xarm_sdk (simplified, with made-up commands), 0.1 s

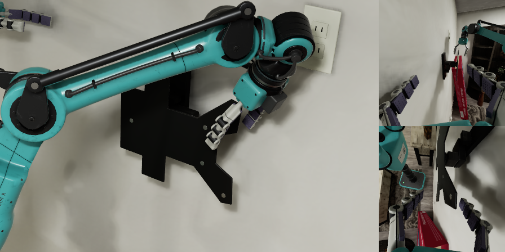R 493 -390 1714, 10 48 -87, 99 -1 11, 92. L 420 137 1803, 46 -89 -7, -87 -46 16, 116. Camera -358 -1055 2237, 67 61 -43, 69 -72 6
right.set_servo_cartesian([492.8, -389.9, 1713.8, 172.8, -28.4, 92.7])
right.set_gripper_position(677)
left.set_servo_cartesian([420.5, 137.5, 1803.4, 112.8, -79.7, 4.7])
left.set_gripper_position(850)

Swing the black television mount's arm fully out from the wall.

right.set_servo_cartesian([494.4, -361.9, 1707.9, 178.1, -22.1, 99.4])
right.set_gripper_position(682)
left.set_servo_cartesian([420.0, 137.6, 1803.6, 113.0, -79.8, 4.5])
